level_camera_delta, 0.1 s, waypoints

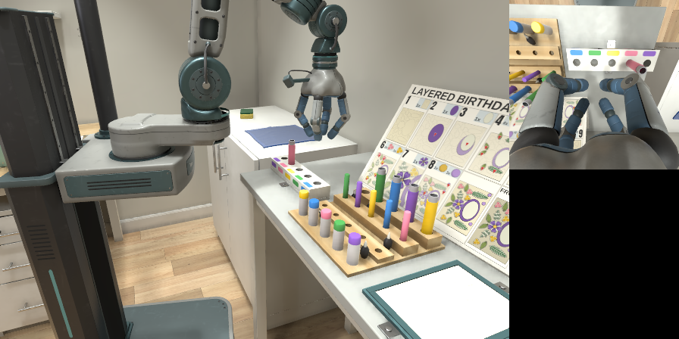R 166 245 843, 0 100 0, 41 0 91, 34, tips 0 -27 157, 27 0 157, 0 26 158, -26 0 158. Base. Camera 406, -1 38 92, 100 3 0

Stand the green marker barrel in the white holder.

R586499391499501499501t500500500i500500500m500501500r500500500 B500500500
